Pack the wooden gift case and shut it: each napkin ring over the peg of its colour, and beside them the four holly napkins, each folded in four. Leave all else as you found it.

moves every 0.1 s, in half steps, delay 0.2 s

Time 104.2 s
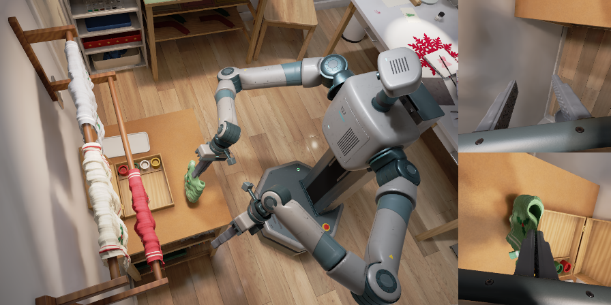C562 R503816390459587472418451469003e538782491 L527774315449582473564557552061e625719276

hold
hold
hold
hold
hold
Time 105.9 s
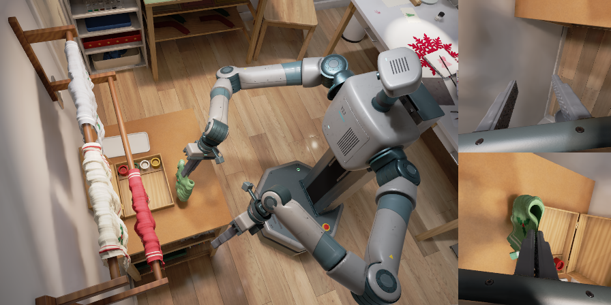C562 R490815390459586471418451469003e537779488 L527774315449582473564557552061e625719276

R396492493496500510500
R396492493496500510500
R398492491496500510500
R405496488496500510500
R413502486496500512500
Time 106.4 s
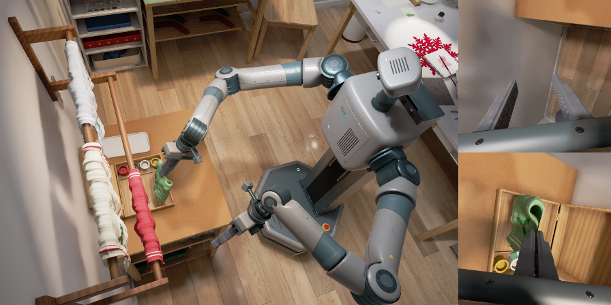C562 R468813388454584469421446470003e535775482 L527774315449582473564557552061e625719276

R420506483496500512500
R424508481496502512500
R426508482496502512500
R432512483498500512500
R442516484498500510500
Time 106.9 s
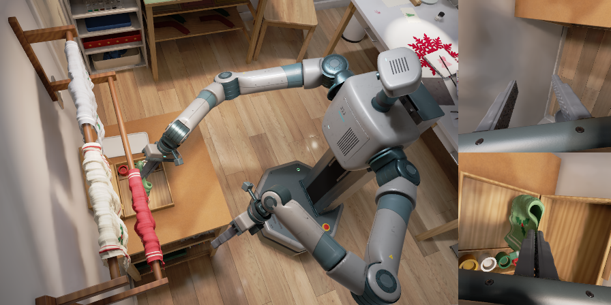C562 R450815384449580468425441472003e535773473 L527774315449582473564557552061e625719276

R457524489499500508500
R473530491497500506500
R487538496
R496542499
R504542503
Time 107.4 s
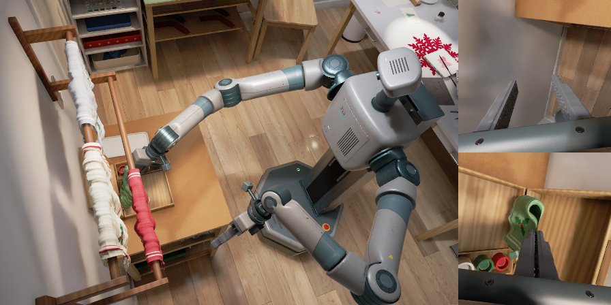C562 R439820381445576466428436473003e536774466 L527774315449582473564557552061e625719276

R509540506500500500500
R519536507501500496500e502512498
R525532510503500494500
R531528511503500494500
R532526513503500492500
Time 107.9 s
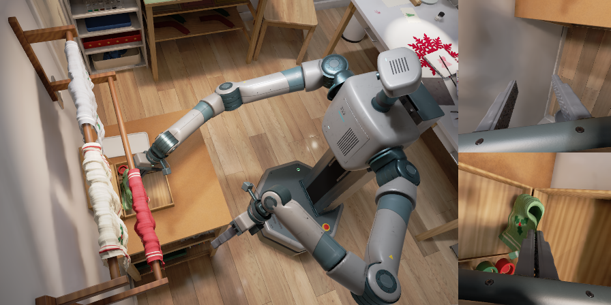C562 R441829382446577467427437473003e537778466 L527774315449582473564557552061e625719276

R535526512501500492500
R535526512501500492500
R533528511503500492500
R532530513504500490500
R531530511504500490500
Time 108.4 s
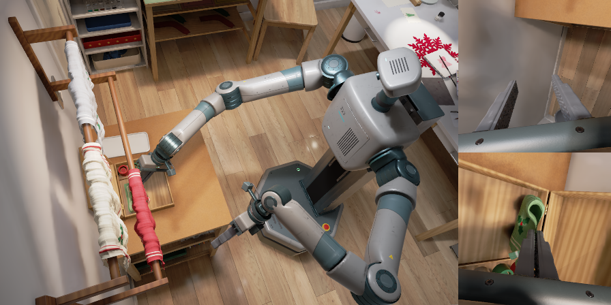C562 R446834384449580468425441472003e538781470 L527774315449582473564557552061e625719276

R531530511504500490500
R531530511504500490500
R531530511501500492500
R531528511501500492500
R531528511503500492500
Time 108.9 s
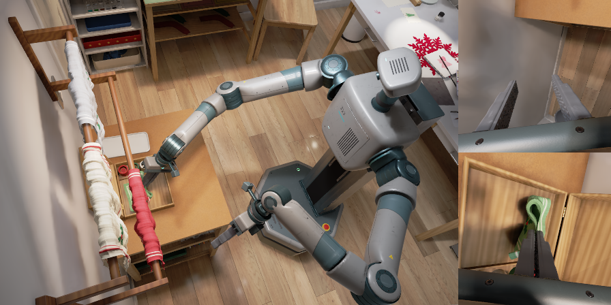C562 R452841386454584470421446470003e539784472 L527774315449582473564557552061e625719276

R527524511504500490500
R527522511504500490500
R525520510503500492500
R525520510503500492500
R523518510
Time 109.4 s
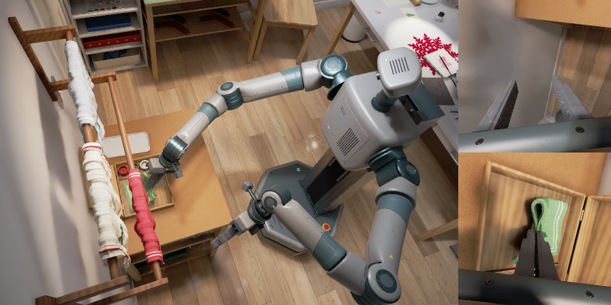C562 R458847388459587472418452469003e539786473 L527774315449582473564557552061e625719276

R521516508501500494500
R517510507
R512506504501500496500
hold
hold
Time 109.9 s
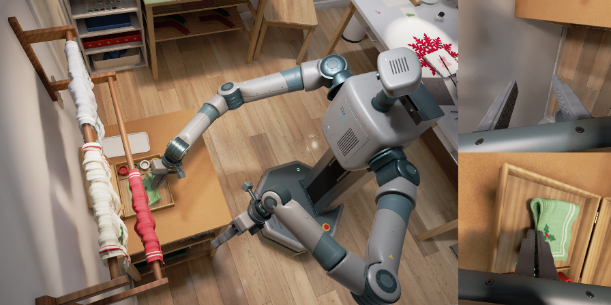C562 R462851389463589473416455469003e540788475 L527774315449582473564557552061e625719276

hold
hold
R504498503
R504500503500500502500
R506504503497500504500
R506506503497500508500
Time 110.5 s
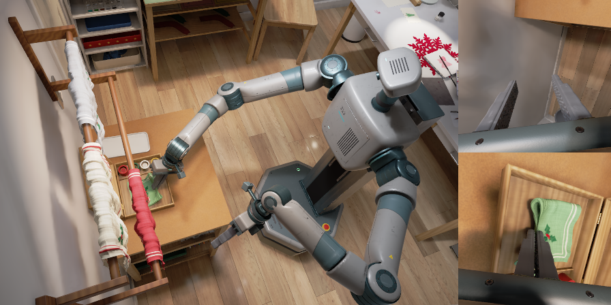C562 R462851389463589473416456469003e540788475 L527774315449582473564557552061e625719276

R508508503497500508500
R508508503497500508500
R506506503497500506500
R504504503499500506517
R504502503
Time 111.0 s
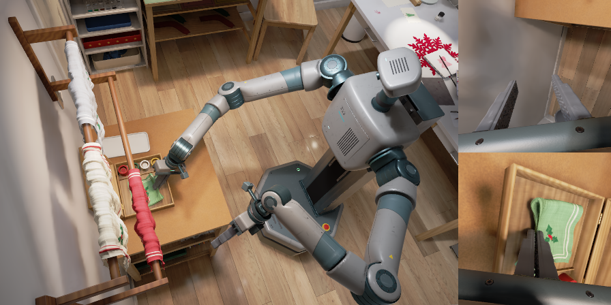C562 R463853390459587471418451470003e542791478 L527774315449582473564557552061e625719276

hold
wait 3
R504496501
R506494503500500500503
R510488504
R513482506
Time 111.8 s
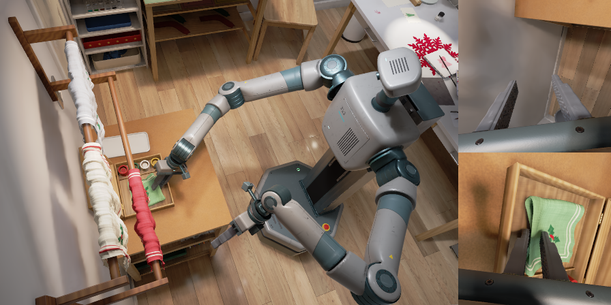C562 R464854390458586471419450469020e542792479 L527774315449582473564557552061e625719276

R517474507
R519468507
R519460507
R521452508
R525440506498500500503
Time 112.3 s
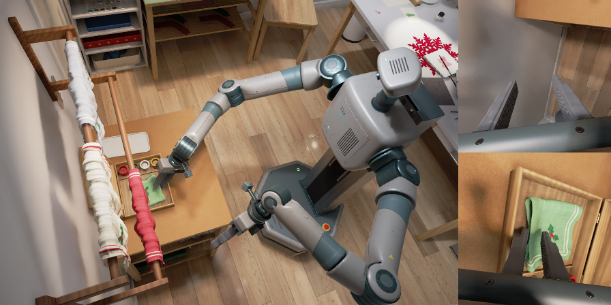C562 R466850391457586471419450469023e542791482 L527774315449582473564557552061e625719276

R530430505498500502507e488474522
R537416506497500504500
R544406505499500506505
R550396502499500506500
R553392501497500508504
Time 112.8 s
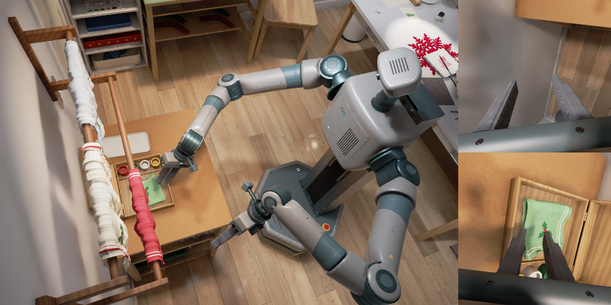C562 R472836392456585470420448470035e540786489 L527774315449582473564557552061e625719276

R553392501497500508500
R550400502
R540418503499500504500
R528440501499500504500
R518468501
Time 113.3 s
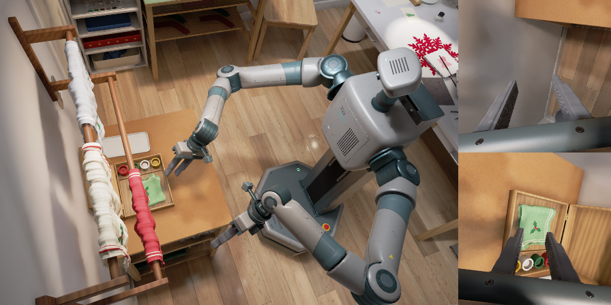C562 R483814392452582469423444471039e537780492 L527774315449582473564557552061e625719276

hold
hold
R502496502
hold
hold
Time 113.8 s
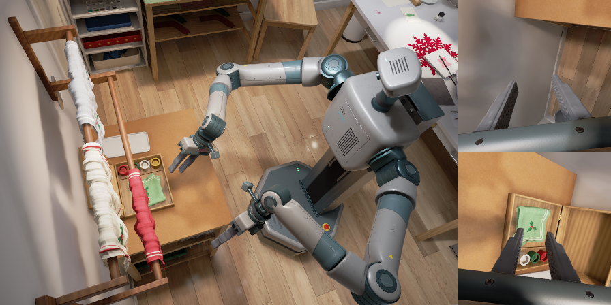C562 R485809392451581469423442471039e537778492 L527774315449582473564557552061e625719276

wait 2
R502492500e500494498 L502492500e498492502
R502482500e500482498 L502480500e498480502
R502466500e500468498 L502464502e496466501
R504452503e500454498 L502450502e495454503
R504438503e498446498 L502438502e495446503
R502434502e499442496 L502434502e497444504
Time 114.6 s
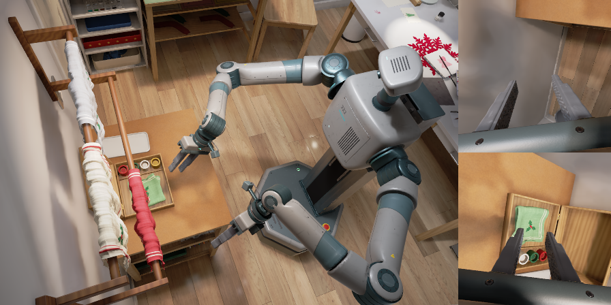C562 R485805392451581469423442471039e537774493 L527771315449582473564557552061e625714276

R502434500e499442496 L502436502e496446501
R502440500e499444496 L502440500e496446501
R502442500e501446496 L502442500e496448501
R502440502e500444498 L502440500e496446501
R502440502e500444498 L504440503e496446501
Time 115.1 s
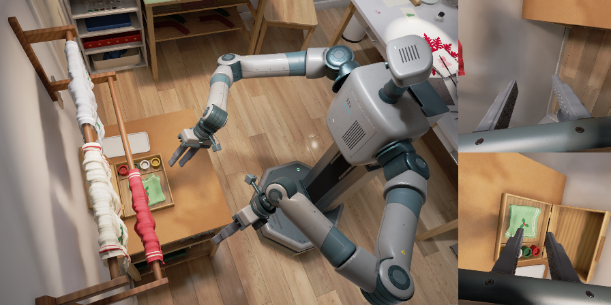C562 R485792392451581469423442471039e537761492 L527758315449582473564557552061e625702276

R502442502e500444498 L504442503e496446501
R502442502e500444498 L504442503e496446501
R502442500e500444498 L502442502e496444501
R502440500e500442498 L502440502e495444503
R502440500e500444498 L502440502e495444503
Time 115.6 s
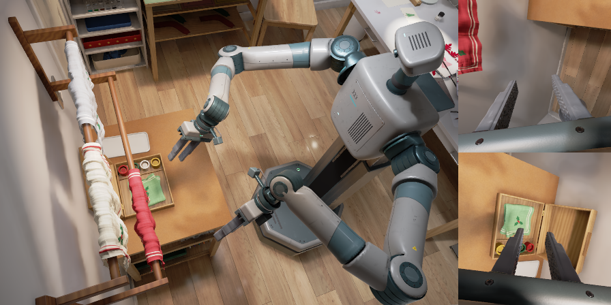C562 R485780392451581469423442471039e537749492 L527746315449582473564557552061e625690276

R502442502e500446498 L502442500e496446501
R504448503e500448498 L502448500e496450501
R504458503e502454498 L502456500e496456501
R502470500e502468498 L502470502e494470501
R502484500
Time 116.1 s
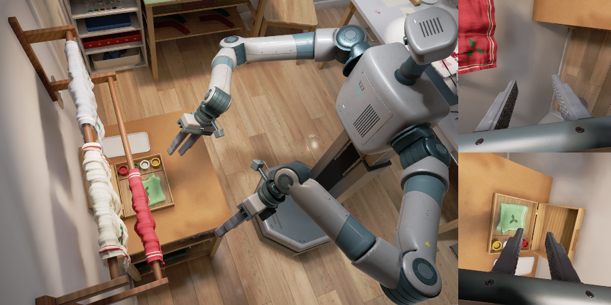C562 R485769392451581469423442471039e537738493 L527734315449582473564557552061e625678276

hold
hold
hold
hold
hold
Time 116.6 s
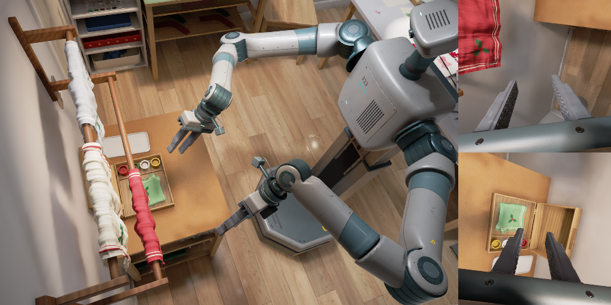C562 R485767392451581469423443471039e537736493 L527732315449582473564557552061e625676276

R503486496500500502500 L500492500500502502500
R502472486497500504505 L495486495497504504500
R503448470497500508500 L484474489497508508500
R503426456496500510508 L476464484494512509500
R503408446496502512500 L469456479494514511500
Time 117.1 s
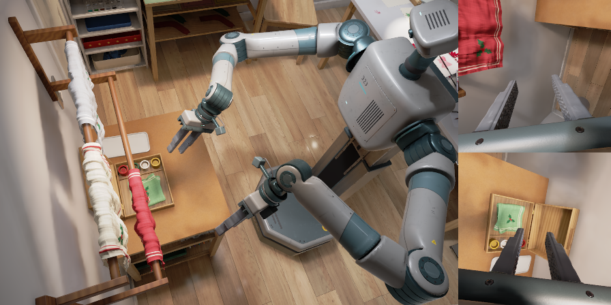C562 R485763390449580468424441472039e536734491 L526730314447581473564559550061e626676276

R502398439496502513510 L467452476492514513500
R502396438495502515500 L465452476491514515500
R502396438495502515500 L465452478491516515500
R502396439495502515500 L465450478491516515500
R504396440496502513506 L465450480492516513500
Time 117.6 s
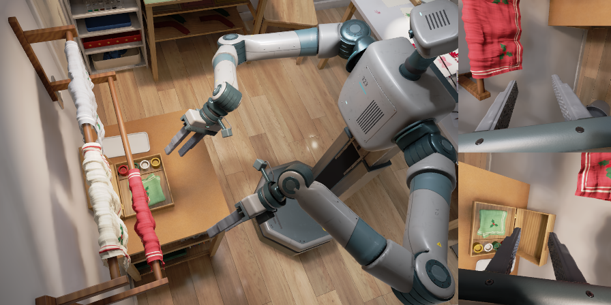C562 R485743377442574467430433475049e533725478 L518721309438574475563567540061e628675275

R504396440495502515500 L465450480492516513500
R504396440495502515500 L465450480491516515500e509494497
R504396440493502515500 L465450478493516515500
R504394440493502515505 L467450478493516515500
R504396442495502515500 L467450480494516513500
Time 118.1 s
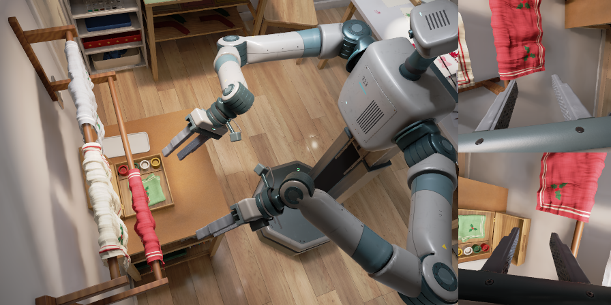C562 R485722364434566465437426478055e532713464 L510712304428566479560574529061e631674273

R503404446496502513500 L468454483492514513500
R503422458496500512500 L476462488494512511500
R503444472497500508500 L483472493495508507500
R502466486 L490482498
hold
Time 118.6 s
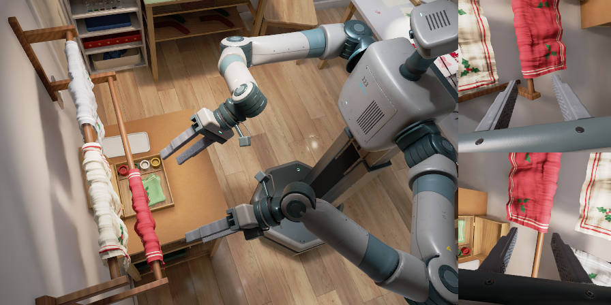C562 R486704353428559464444420480060e533702453 L504703300421559484556580520061e633674273

hold
L501498504500500502500
hold
L504498503
hold
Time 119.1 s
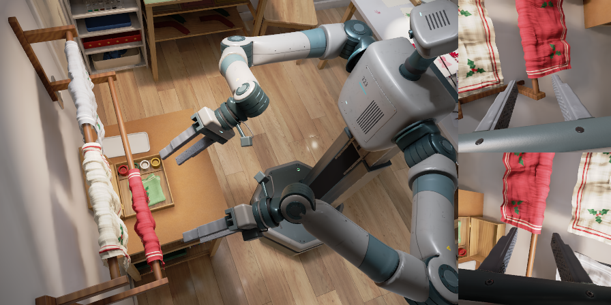C562 R486702352428559464444419481060e534701452 L503702300421559484556581519061e633674273

hold
hold
R501498506 L501496506
hold
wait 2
R494502501501500496500 L495502503500500498500
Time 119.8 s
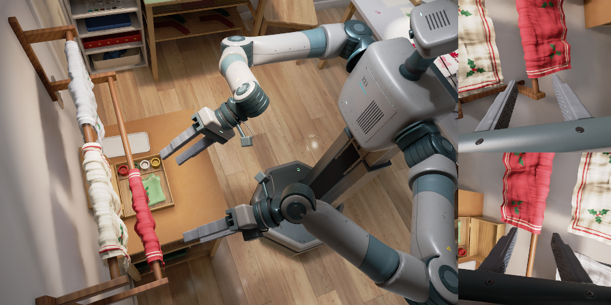C562 R486702352428559464444419481060e534701452 L504702300420558484556581519061e633674273

R484506497501500492500 L484506501501500494500
R465514490505500483500 L464516496504500488500
R446520485509500473500 L447524491505500485500
R432526481511500467500 L437532488507500481500
R429530478512500465500 L433534487507500481500
